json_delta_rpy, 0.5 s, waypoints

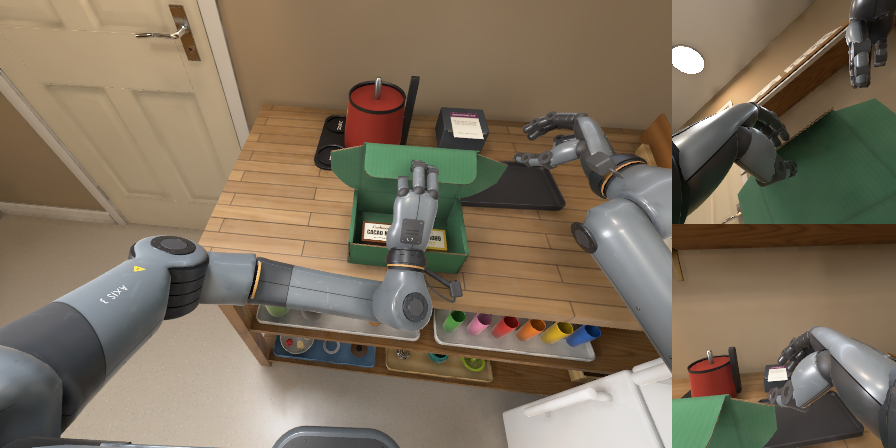R 591 -323 237, 60 51 -62, 80 -44 41, 37, tips 17 20 124, 26 73 125, 6 73 124, -13 40 67. L 541 -132 182, 98 -9 -20, -20 3 -98, 32, tips 17 -25 123, 26 -73 122, 6 -74 124, -13 -40 64. Base. Head 2 52. Camera 125 2 591, 61 2 -79, 3 -100 0

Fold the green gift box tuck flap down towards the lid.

{"right": {"position": {"x": 0.5, "y": -0.1, "z": -0.4}, "grip": 0.39, "thumb": {"thumb_x": 0.1, "thumb_y": 0.6, "thumb_z": 0.5}, "index": {"index_x": 0.0, "index_y": 0.5, "index_z": -0.2}, "ring": {"ring_x": 0.0, "ring_y": 0.0, "ring_z": 0.3}}, "left": {"position": {"x": -14.5, "y": 1.2, "z": 12.4}, "rotation": {"roll": 0.1, "pitch": 0.5, "yaw": 0.2}, "grip": 0.24, "thumb": {"thumb_x": 0.0, "thumb_y": -1.3, "thumb_z": 0.1}, "index": {"index_x": -0.9, "index_y": 6.8, "index_z": 2.8}, "middle": {"middle_x": 0.0, "middle_y": 8.2, "middle_z": -0.4}, "ring": {"ring_x": 0.0, "ring_y": -0.1, "ring_z": 2.6}}}
